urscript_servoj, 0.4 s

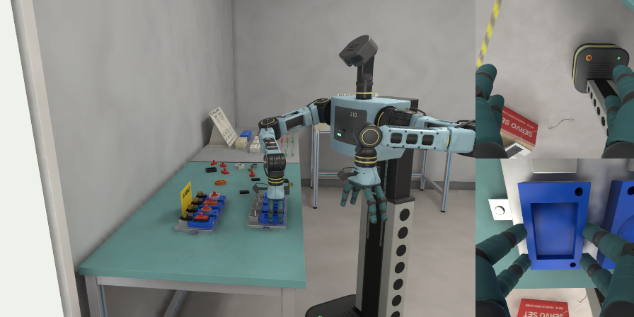R joints 76 14 -97 85 77 -78 -166, 447 -2 34, -1 0 -100, -51 -86 1, 51, tips 19 -33 130, 19 34 131, -19 34 131, -19 -33 131. L joints 102 92 -97 119 -88 94 -63, 373 400 199, 0 0 -100, 0 -100 0, 112, tips 19 66 131, 19 -66 131, -19 -66 131, -19 66 131. Torso joints 768. Base. Camera 1077 1201 621, -36 -90 -25, -93 37 -3
servoj([1.3190, 0.2524, -1.7012, 1.4855, 1.3433, -1.3661, -2.9057]) # right
rq_move(138) # right
set_thumb([0.019, -0.033, 0.130]) # right
set_index([0.019, 0.034, 0.131]) # right
set_middle([-0.019, 0.034, 0.131]) # right
set_ring([-0.019, -0.033, 0.131]) # right
servoj([1.7793, 1.6114, -1.6956, 2.0812, -1.5381, 1.6477, -1.0978]) # left
rq_move(0) # left
set_thumb([0.019, 0.066, 0.131]) # left
set_index([0.019, -0.066, 0.131]) # left
set_middle([-0.019, -0.066, 0.131]) # left
set_ring([-0.019, 0.066, 0.131]) # left
set_torso([0.768])
set_base([0.000, 0.000, 0.0000])

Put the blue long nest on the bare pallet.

servoj([1.3162, 0.2513, -1.7031, 1.4839, 1.3396, -1.3626, -2.9053]) # right
rq_move(121) # right
set_thumb([0.019, -0.038, 0.130]) # right
set_index([0.019, 0.039, 0.131]) # right
set_middle([-0.019, 0.039, 0.131]) # right
set_ring([-0.019, -0.038, 0.131]) # right
servoj([1.7790, 1.6107, -1.6958, 2.0802, -1.5380, 1.6475, -1.0982]) # left
set_base([0.000, 0.000, -0.0002])
